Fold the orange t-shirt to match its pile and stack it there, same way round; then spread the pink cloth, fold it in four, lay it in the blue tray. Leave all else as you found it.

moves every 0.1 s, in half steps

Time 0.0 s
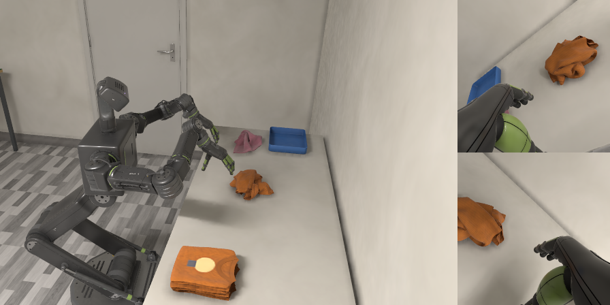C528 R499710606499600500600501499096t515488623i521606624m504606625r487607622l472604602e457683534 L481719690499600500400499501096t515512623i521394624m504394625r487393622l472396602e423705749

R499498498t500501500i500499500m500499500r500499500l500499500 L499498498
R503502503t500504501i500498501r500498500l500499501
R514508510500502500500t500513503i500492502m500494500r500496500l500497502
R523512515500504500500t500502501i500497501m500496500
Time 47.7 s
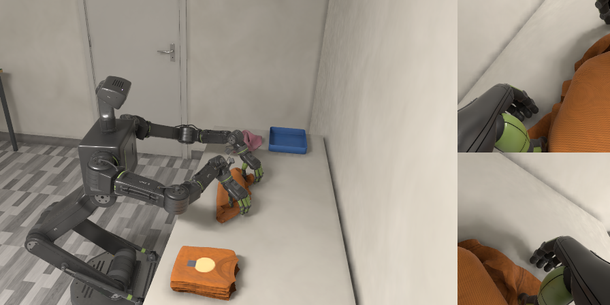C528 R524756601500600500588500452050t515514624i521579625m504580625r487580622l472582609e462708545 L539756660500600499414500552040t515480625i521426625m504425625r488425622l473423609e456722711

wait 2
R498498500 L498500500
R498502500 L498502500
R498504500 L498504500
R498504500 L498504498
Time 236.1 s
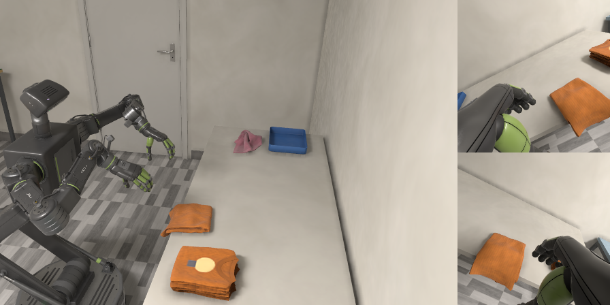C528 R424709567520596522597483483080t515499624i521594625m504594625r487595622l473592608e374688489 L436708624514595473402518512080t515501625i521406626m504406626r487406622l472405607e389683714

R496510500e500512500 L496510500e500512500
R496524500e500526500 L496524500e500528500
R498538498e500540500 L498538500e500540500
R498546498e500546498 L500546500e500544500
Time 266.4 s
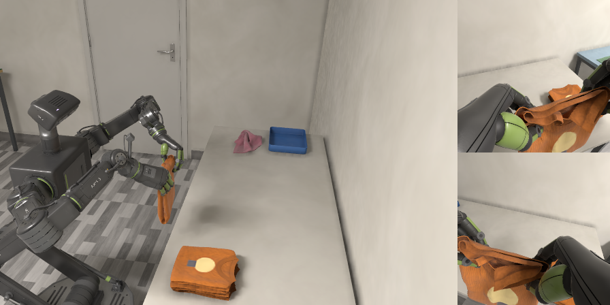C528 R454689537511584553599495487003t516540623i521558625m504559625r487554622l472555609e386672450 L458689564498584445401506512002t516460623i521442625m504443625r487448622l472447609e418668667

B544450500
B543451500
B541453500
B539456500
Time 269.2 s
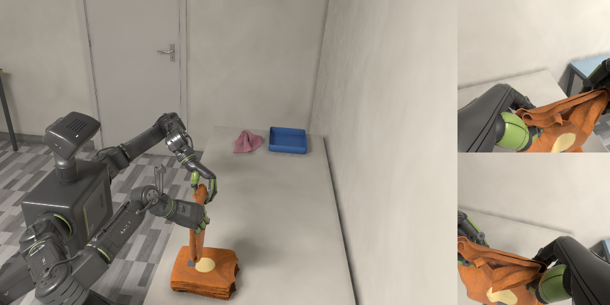C528 R485689491511584554599495487003t516540623i521558625m504559625r487554622l472555609e417672405 L488689518498584446401505512002t516460623i521442625m504443625r487448622l472447609e449668621

hold
hold
R490502497501500506500 L490502497501500506500
R481508494501500512500 L481508494501500512500
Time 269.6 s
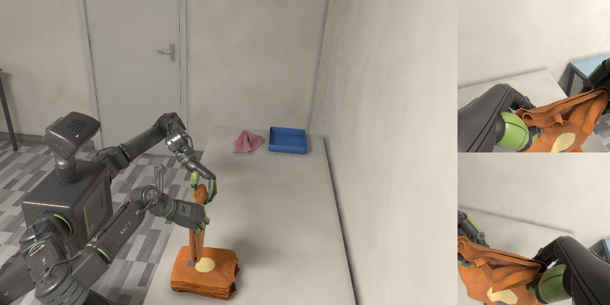C528 R485689491511584554599495487003t516540623i521558625m504559625r487554622l472555609e417672405 L488689518497584446401505512002t516460623i521442625m504443625r487448622l472447609e449667621

R479510491502498514500 L477510493502500514500
R477512491502498516500 L475512493502500516500
R479516491502500518500 L477516493502498518500
R481520492502500518500 L481518492502498520500
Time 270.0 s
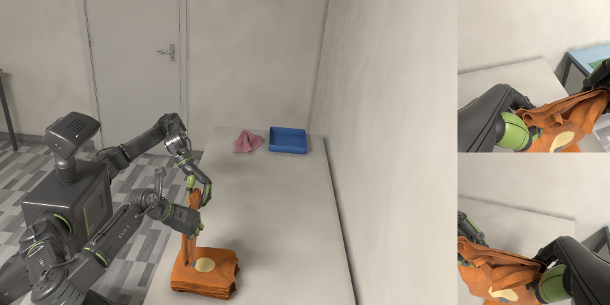C528 R480692489501584555599507488003t516540623i521558625m504559625r487554622l472555609e415674403 L483692516488584447401493512002t516460623i521442625m504443625r487448622l472447609e450667619

R487522494502498520500 L487522496502500520500
R494522497500498520500 L494522497502500518500
R496522499500500516500 L496524499502500516500
R498524500501500512500 L498524500501500512500
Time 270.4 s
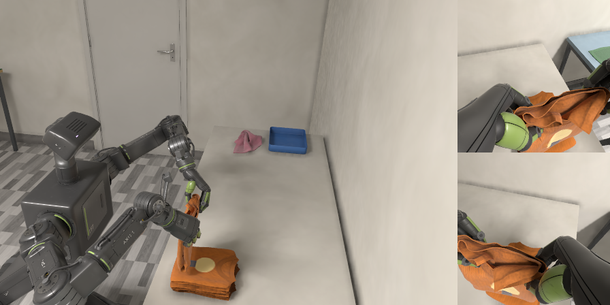C528 R477698488487582556597523489003t516540623i521558625m504559625r487554622l472555609e416676403 L480698515475582448403477511002t516460623i521442625m504443625r487447622l472447609e452669617

R498526500501500510500 L498526500501500510500
R500526500501500508500 L500526500501500508500
R500524500501500508500 L500524500501500508500
R500518500501500506500 L498520500501500506500
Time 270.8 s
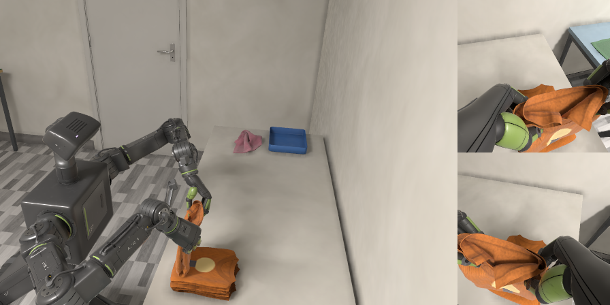C528 R477704488482580557595529489003t516540623i521558625m504559625r487554622l472555609e417678403 L480703515470580449405472511002t516460623i521442625m504443625r487447622l472447609e454672616

R498510500 L498510502
L498500502
hold
hold
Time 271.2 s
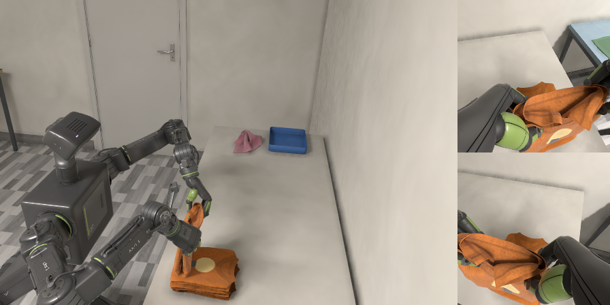C528 R477706488481580557595531489003t516540623i521558625m504559625r487554622l472555609e417679403 L480706515468580449405470511002t516460623i521442625m504443625r487447622l472447609e454673616

hold
hold
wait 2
R490496501501500506500 L490498501501500506500e498492498
R482496502501500510500 L482496500501500512500
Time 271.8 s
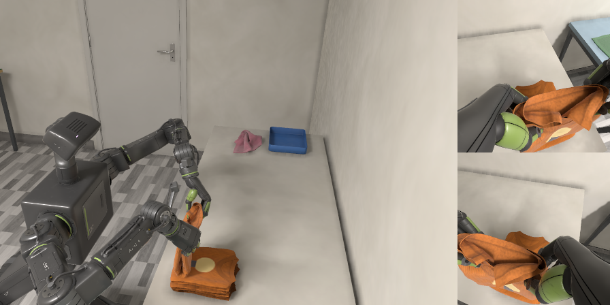C528 R476705488479579557594533489003t516540623i521558625m504559625r487554622l472555609e417679403 L479706515466579449406467511002t516460623i521442625m504443625r487447622l472447609e454672616

R482496500501500512500 L482496500502500514500
R488498499502500514500e502492504 L486498500502500514500
R496504500502500516500 L494506501502500514500
R504510501502500518500 L504510500500502516500
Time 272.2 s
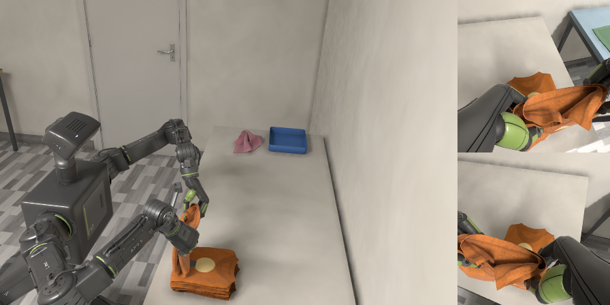C528 R474706488472576558590542489003t516540623i521558625m504558625r487554622l472555609e418678404 L477706515459576450410458510002t516460623i521442625m504443625r487447622l472447609e454672615

R512516499502500518500 L512516501500500518500
R516520498502500516500 L516520500502500516500
R518520498502500514500 L518520500504500514500
R520516498499500512500 L520518498501500512500
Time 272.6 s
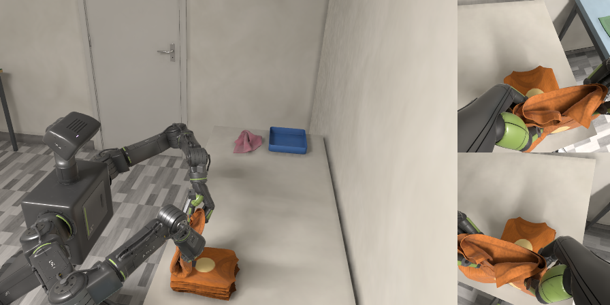C528 R478710487461571559584554490003t516540623i521558625m504558625r487554622l472555609e422680406 L481710515449571451416446510002t516460623i521442625m504443625r487448622l472447609e457675612

R522514499499500510500 L524516499501500510500
R526514501501500510500 L524514499501500512500
R526516499501500512500 L526514499501500512500
R526516499501500512500 L526516499501500512500
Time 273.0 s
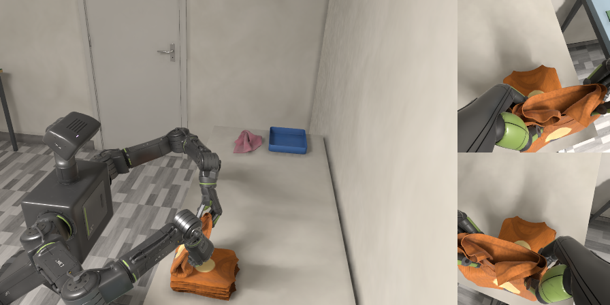C528 R483714487455566560579561491003t516540623i521558625m504558625r487554622l472555609e427681410 L486714514442566452422438509002t516460623i521442625m504443625r487448622l472447609e460678609

R524516499501500510500 L524516499501500510500
R522518499501500510500 L522516499501500508500
R520516498501500508500 L520518500501500508500
R518516498501500506500 L518518500501498508500
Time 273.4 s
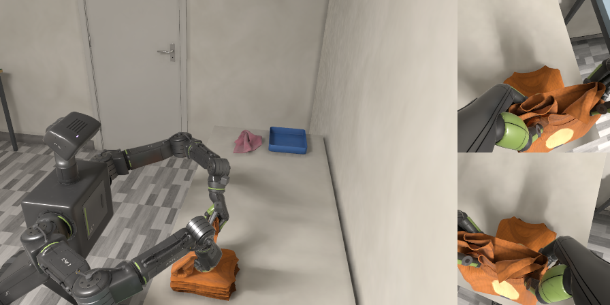C528 R488717486451563560574566492003t516540623i521558625m504558625r487554622l472555609e432683414 L491718514438563452426434509002t516460623i521442625m504443625r487448622l472447609e462681604

R516516498501502506500 L516518500501498506500
R516516500501500506500 L516516500501500506500
R516516500501500506500 L514514500501500506500
R514516500501500506500 L514514498500500504500
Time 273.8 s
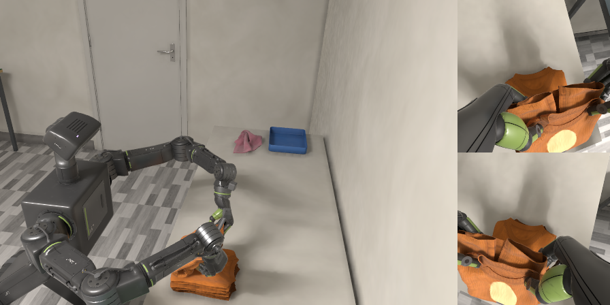C528 R492722486448560561571570492003t516540623i521558625m504558625r487554622l472555609e435686417 L495721514435560452429430508002t516460623i521442625m504443625r487448622l472447609e464684601

R512512499500500504500 L512514499500500504500
R508510499500500504500e512502513 L510512501500500504500
R504506501e507496509 L504506500
hold
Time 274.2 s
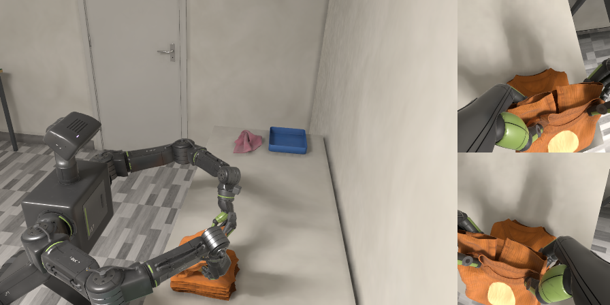C528 R494724486446558561569572492003t516540623i521558625m504558625r487554622l472555609e437686419 L497724513434558453431428508002t516460623i521442625m504443625r487448622l472447609e465686599

hold
hold
L498498502
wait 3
R498498500
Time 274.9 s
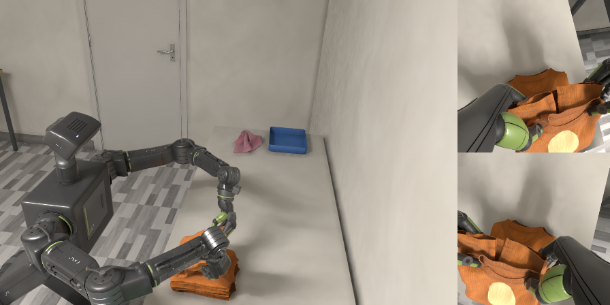C528 R494724486446558561569572492003t516540623i521558625m504558625r487554622l472555609e437686419 L497724513434558453431428508002t516460623i521442625m504443625r487448622l472447609e465686599

R502500500 L502500502500500502500
R506504501500500502500 L508504501
R510506501 L510506501500500502500
R510506501500500502500 L512506502500500502500
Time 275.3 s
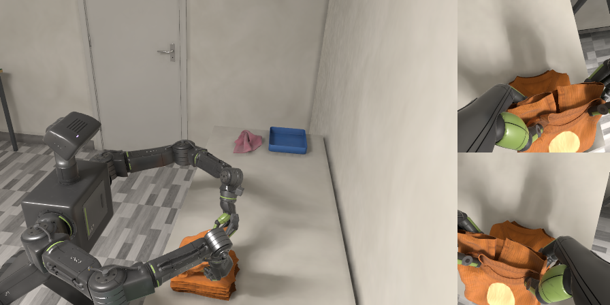C528 R496725486446558561568573492003t516540623i521558625m504558625r487554622l472555609e438686420 L499726513433557453432427508002t516460623i521442625m504443625r487448622l472447609e465687598

R510508501499500504500 L512506502500500502500e504498485
R512508501 L512508501500500502500
R512510501500500502500 L512508501500500502500
R512512501 L512512502500500504500
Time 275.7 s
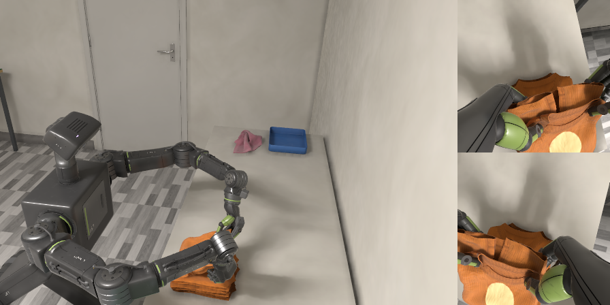C528 R499728486444556561567574492003t516540623i521558625m504558625r487554622l472555609e440688423 L502728513432556453434426508002t516460623i521442625m504443625r487448622l472447609e466687595

R512512501500502502500 L512512502
R510512501500500504500 L510512501500500502500
R510512501500500504500 L510512501500500504500
R510512501500500504500 L510514501500500504500
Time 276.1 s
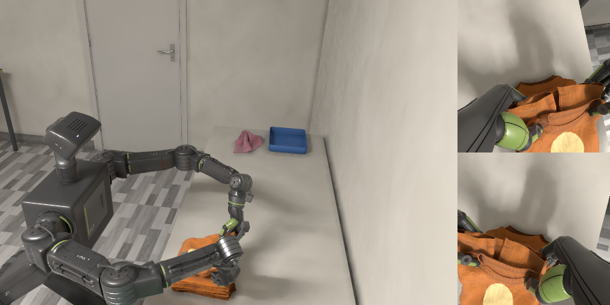C528 R502731486443555561565576492003t516540623i521558625m504558625r487554622l472555609e442689426 L505731514430554453436424508002t516460623i521442625m504443625r487448622l472447609e467689592

R508512499500500504500 L508514499
R508514499 L508514501500500504500
R506512499500500502500 L506512501
R506512499500500504500 L504512500500500502500
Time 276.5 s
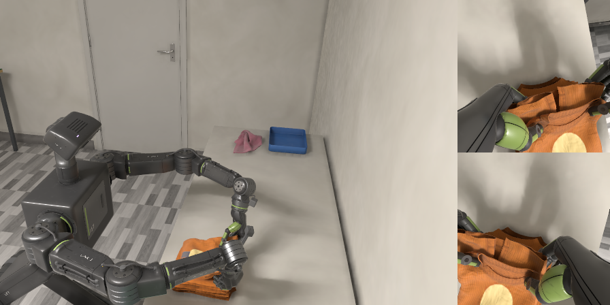C528 R504734485441553562562578493003t516540623i521558625m504558625r487554622l472555609e444691429 L507734513429552453438422508002t516460623i521442625m504443625r487448622l472447609e467691588

R504510500 L504510500502500502500
R504508500498500502500 L504510500
R502504500 L500504500500500502500
L498500502
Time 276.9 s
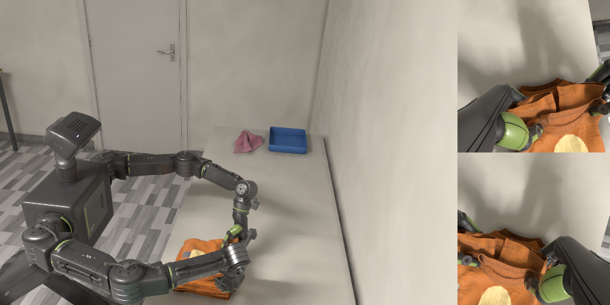C528 R505736485440552561561579492003t516540623i521558625m504558625r487554622l472555609e446692432 L508736513428551454439421507002t516460623i521442625m504443625r487448622l472447609e468693586

hold
hold
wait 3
R496494500502500500500 L496492500
R496488500t501513495i500493498m500497499r500502500l500502500 L496488500500498498500t501487495i500510497m500504498r500499500l500497500
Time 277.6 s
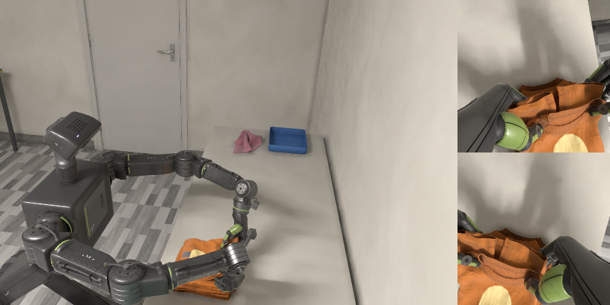C528 R505736485441552562561579493003t516540623i521558625m504558625r487554622l472555609e445693431 L508736513428552454439421507002t516460623i521442625m504443625r487448622l472447609e468693586

R496490500502502498500t500500499i500501500m500503500r500507500l500507500 L498488500t500501499i500500499m500497499r500492500l501493500
R498494500t499491501i500506501m500505501r500508499l500506500 L500494500500500498500t499508501i500496500m500495500r501492500l500492500
R504496500500500496500t499487501i500509500m500508500r500508499l500510500 L502496500500500496500t499513501i500491500m500491500r501488500l500490500
R508498499499500494500t499488501i500507500m500505500r500506500 L506498501499500494500m500494500r500493500l500492500
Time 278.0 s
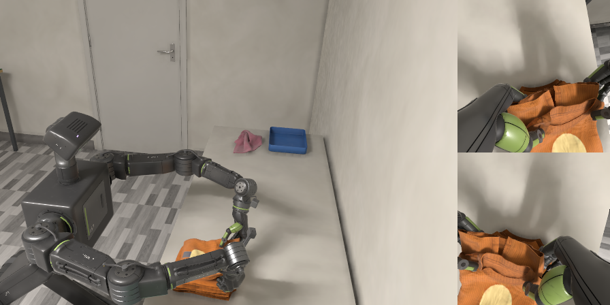C528 R506735485442553562563577493020t515530624i521565625m504565625r487563621l472565609e445692431 L509735513430553453437423507019t515469624i521436625m504435625r488437622l472436609e468692587

R510498499499500494500t500493500m500504500r500506500l500507500 L512498502499500494500t500508501i500494500m500495500r500493500l500492500
R514498496499500494500t500497500i500502500m500502500l500504500 L514498500499500494500r500496500l500494500
R518498496499500494500m500502500r500503500 L516498500499500494500
R518498496499500494500t500499500i500502500m500502500r500502500l500502500 L520498502499500494500t500501500i500499500m500498500r500498500l500498500
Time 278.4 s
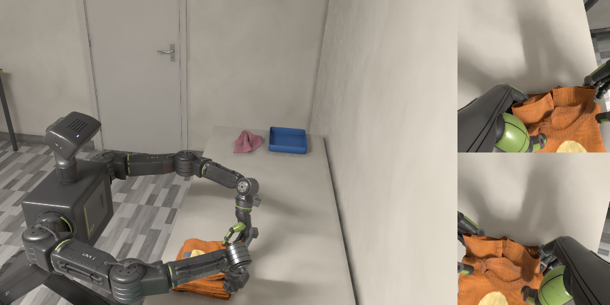C528 R509735484444555562566575492027t515525624i521568625m504568625r487568621l472570609e446692432 L512735513432556453434425507028t515475625i521432625m504432625r488432622l472430609e468692585

R518498496499500494500 L520498502499500494500i500499500l500499500
R519498494499500494500 L518498502499500494500
R519496494499500492500 L518496502499500492500
R518496496499500492500 L518496502499500490500
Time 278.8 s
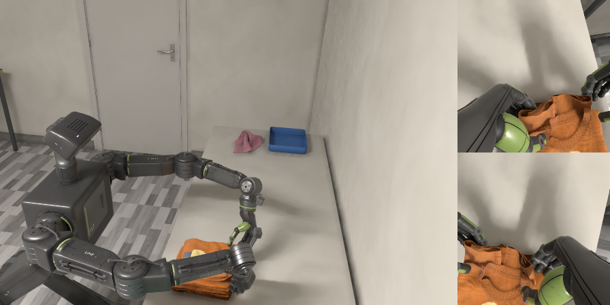C528 R514735483447559562570571492029t515525624i521569625m504569625r487569621l472571609e447692435 L518735513435559453430429508029t515475625i521431625m504431625r488430622l472429609e468692582

R516496496499500490500 L518496502499500490500
R518496496499500490500 L518496502499500490500
R517496494499500490500 L518496502499500490500
R517496494499500490500 L519498504499500490500
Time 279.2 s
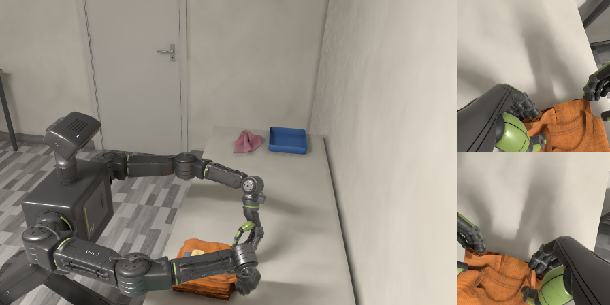C528 R518735482451562561574567492029t515525624i521569625m504569625r487569621l472571609e448692438 L522735513439563452425434509029t515475625i521431625m504431625r488430622l472429609e468692580

R515496494499500490500 L517498504499498490500
R513496494499502490500 L514496502499500490500
R511498495499500490500 L512496502499500490500
R509498493499500490500 L508496503499500490500
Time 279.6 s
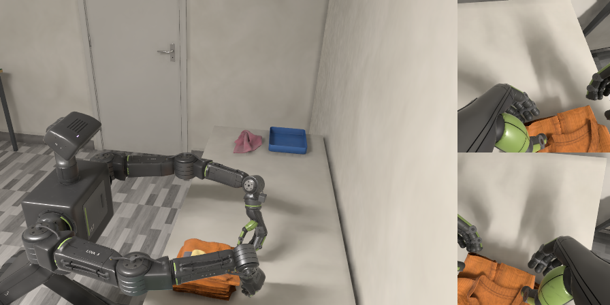C528 R523735480456567560579560491029t515525624i521569625m504569625r487569621l472571609e449692438 L527735514444567452420440509029t515475625i521431625m504431625r488430622l472429609e468691580

R505496495499500490500 L509494505499500490500
R505492495499500488500 L507492505499500490500
R503488496499500490500e495490491 L505488505499500490500e497490510
R503484494499502490500 L505486505499500490500
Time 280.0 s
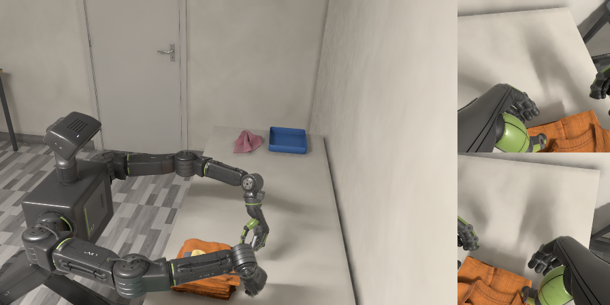C528 R524734479461570560583554491029t515525624i521569625m504569625r487569621l472571609e447691435 L529734515448570451417446509029t515475625i521431625m504431625r488430622l472429609e468690582

R503480494499502490500 L505482505499500490500
R501482496499500492500 L503482506499498492500
R501480496499500492500 L503480506499498492500
R501480496499500492500 L501480506499500492500
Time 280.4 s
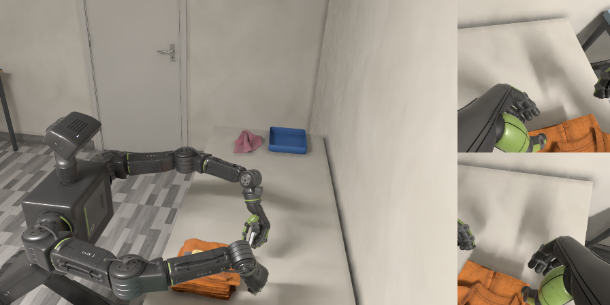C528 R526730477467573559587548490029t515525624i521569625m504569625r487569621l472571609e446689433 L531730516454574450413452509029t515475625i521431625m504431625r488430622l472429609e467688585

R500480496499500492500 L501480506499500492500
R498480498499500492500 L501480506499500492500
R498480496499500494500 L499482504499500492500
R498484496499500494500 L497484504499500494500
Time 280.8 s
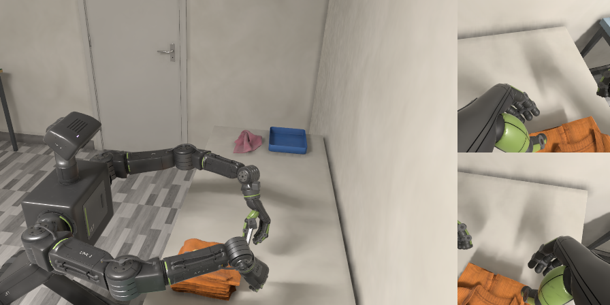C528 R526726476471575559589543489029t515525624i521569625m504569625r487569621l472571609e444687430 L531726517458576450410457510029t515475625i521431625m504431625r488430622l472429609e467687589

R498490498 L499488504
hold
hold
R496498502
hold
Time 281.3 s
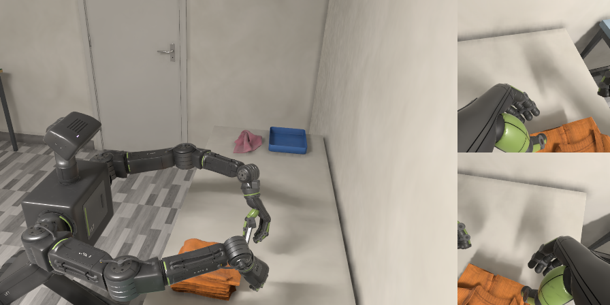C528 R526726476471576559590542489029t515525624i521569625m504569625r487569621l472571609e444687429 L531726517459576450410458510029t515475625i521431625m504431625r488430622l472429609e467686589

hold
R481488508496498497500r500499500l500499500 L480490498501502496500t500498500i500501500r500501500l500501500
R464480519491496493500t501505500i500498500m500499500r500497500l500497500 L459480497505504489500t500497500i500503500m500504500r500503500l500503500
R451474524489496489500t500503500i500497500m500497500 L445474497506504487500t500493499m500501500e489472540
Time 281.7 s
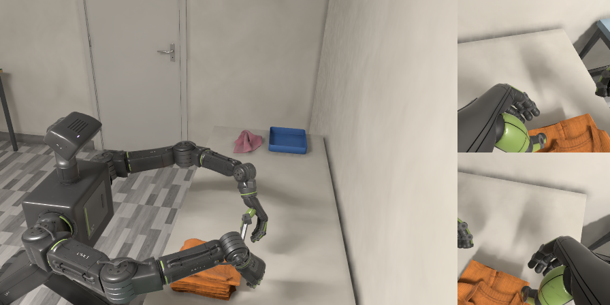C528 R523724478473578556591540489028t515526624i521569625m504569625r487568621l472570609e442685426 L528724517461578452409461510027t515474625i521432625m504431625r488432622l472430609e466684594

R445476525488496487500t501505499m500498499r500496500l500496500 L441476495508504487500t500496500i500504500m500504500r500504500l500504500e486466534
R441482526489496489500t500502500i500496500m500496500e470474467 L437484496508504487500t500496499i500503499m500501500
R437492526489496491500t500503500i500499500m500499500r500496500l500496500 L433492496508506487500t501491497i500506498m500503499r500504500l500504500
R433496526489496491500t501509498i500495499m500498500 L427496497509504489500t500500499i500501500m500501500
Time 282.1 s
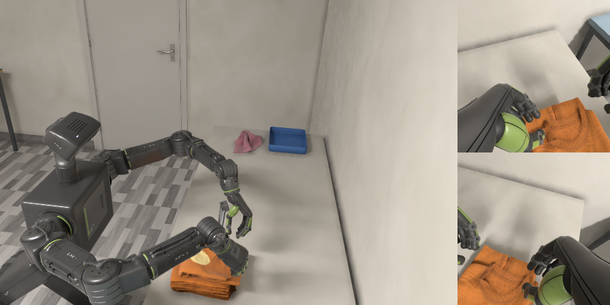C528 R510721483478585548595531489020t515530624i521565625m504565625r487564621l472566609e435680418 L514721516468585458405470511016t515467623i521437624m504434625r488436622l472434609e462678602

R427500525489496493500t500502500i500496500m500496500r500496500l500496500 L423498497507502491500t500496499i500503500m500502500r500504500l500504500
R424502524491498493500t499501501 L421500498507504493500t499502502i500501501m500503501
R424504524491498493500t499499502i500497501m500496501r500496500l501497500e475484481 L421504498509504493500i500503501m500504501r500504500l500503500
R428504523491496495500t500502501i500496500m500496500e480482486 L425506497509502493500t500500501i500503500m500505500
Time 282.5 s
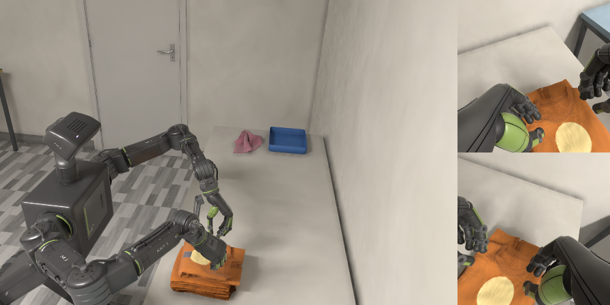C528 R495722488483590541596524488013t515533624i521561625m504561625r487560621l472562609e429677412 L498722515473589464404476511013t515466624i521439625m504438626r488440622l472438609e459674608

R436508520491496495500t500504499i500497499m500499499l500498500 L433508498507502493500i500501500m500501500l500502500
R448516517494498497500t501512496i500493498m500496498 L446514501503502496500t501490497i500505498m500503498
R455524514t500504499i500498500m500499500 L454524502502502498500t500497499i500502499m500502499e497496504
R463532511498500500500t501509497i500496499m500497500 L464534502t501491497i500505498m500504499
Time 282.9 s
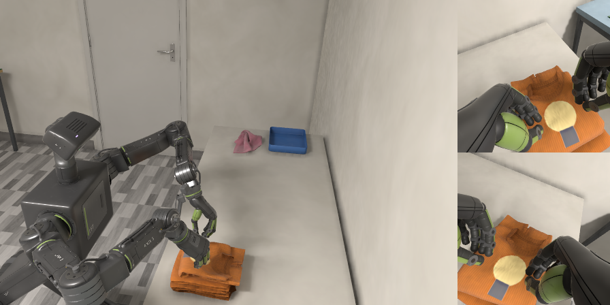C528 R483725492485592536597521489000t516542622i521555624m504558624r487558621l472560609e426676410 L485725515477592468403479511003t516460623i521444624m504441624r488442622l472440609e457671610

R473536507t501513495i499493497m500496499 L472536501t501487495i499507498m500505499
R484524504t499494502i500502501m500501501 L482524500t502484493i499508497m500504498
Rm500501501 Lt501491496i500506498m500502499
Rt500492503 Lt500507503i500498501m500498502r500505500l500505500
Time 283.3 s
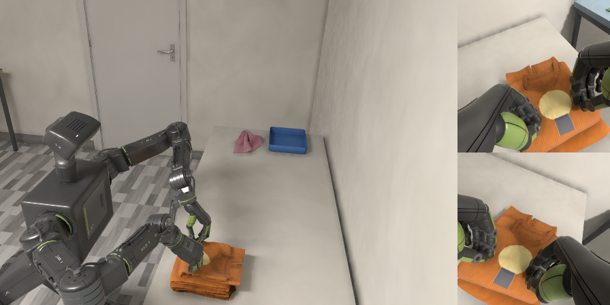C528 R479731492485592536597521488002t515539623i521556625m504557625r487558621l472560609e426678410 L481731515477592468403479512000t515454620i521445624m504446623r488442622l472440609e458673610

Ri500501500 Lt501501501i500501500m500499501
R498498500 Lt500508503i500497501m500497501r500502500l501501500
R498502500 L500502502i500498501m500498501r500497500l501496500
R498506500 L500508502502500500500r500496500
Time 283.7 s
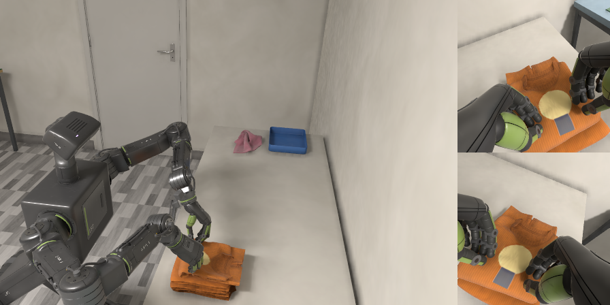C528 R479731492485592536597521489006t515536625i521557625m504557625r487558621l472560609e426678409 L482731515477592468403479512003t515461623i521443625m504443625r488445622l473442609e458673610

R498508502 L500510500
R498510502 L498508500t500501501
R498510500 L498510500
R498510500 L498510500
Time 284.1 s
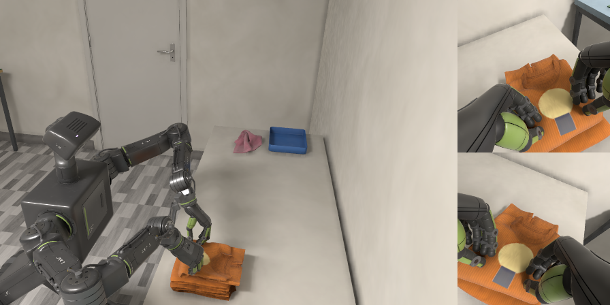C528 R479733492485592536597521489006t515536625i521557625m504557625r487558621l472560609e426679409 L482733516477592468403479512006t515463624i521442625m504442626r488442622l473440609e458674610

R500510500 L498510500
R500510502 L498510500
R498508502 L498510500
R498508500 L498510500
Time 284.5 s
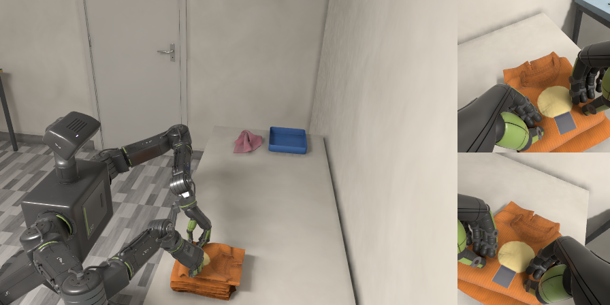C528 R479736493485592536597521489006t515536625i521557625m504557625r487558621l472560609e427681410 L482736515477592468403479512006t515463625i521443625m504442626r488442622l473440609e459676609

R498510500 L498510502
R498510500 L500510502
R498510502500498500500 L500510500
R500508502m500501500 L498508500
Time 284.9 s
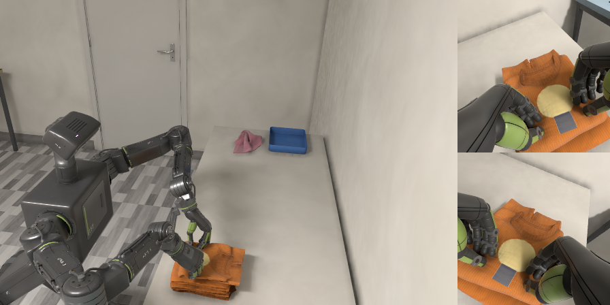C528 R479738493485592536597521489005t515536625i521557625m504557625r487558621l472560609e427682409 L482738515477592468403479512006t515463625i521443625m504443625r488443621l473440609e459677609

R498494500500500500500 L498496502
L498494502r500498501
R498494500m500501501
Lr499498501
hold
Lm500499500r499498501
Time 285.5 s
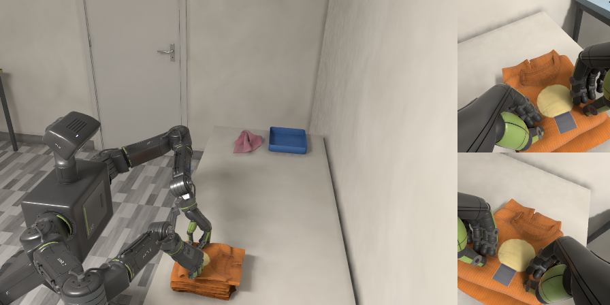C528 R479738492484592536597521489006t515536625i521557625m504557625r487558621l472560609e427682409 L482738515477592468403479512006t515463625i521443625m504443625r487443621l473440609e459677609

Lr500497501
R498500502 L498500500
hold
R498502502
L498500500
hold
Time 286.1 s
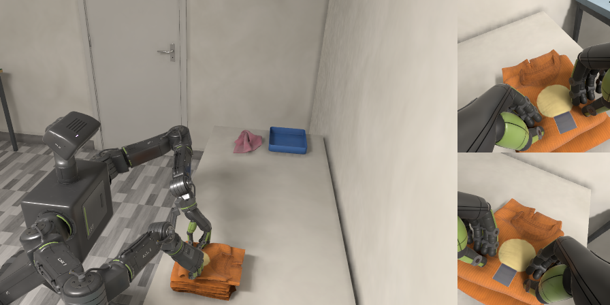C528 R479738493484592536597521489006t515536625i521557625m504557625r487558621l472560609e427682410 L482738515477592469403479512006t515463625i521443625m504443625r488442622l473440609e459677609

R498500502 L498502500
hold
Rm500500499 L498500500
R498500500
hold
R498502502
Rm499501501
